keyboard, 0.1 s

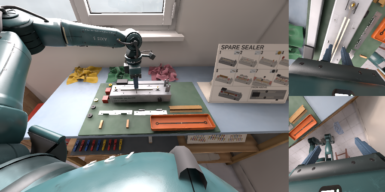R 419 133 106, -1 100 0, 95 1 -31, 110. L -44 329 416, 1 100 1, 16 0 -99, 28. Base. Head 18 45. Camera 438, 0 71 71, 100 0 0

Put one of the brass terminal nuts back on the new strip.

L> a24 r1 s3 q5
